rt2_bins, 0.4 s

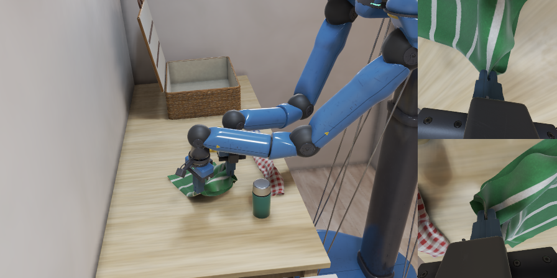R 523 3 95, 7 -13 -99, 100 7 6, 3. L 642 88 99, 8 -12 -99, -56 82 -14, 3. Base. Camera 656 1140 926, -5 -86 -52, -99 9 -6

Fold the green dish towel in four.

0 128 111 163 115 115 148 255 122 120 161 113 117 151 240 128 128 128
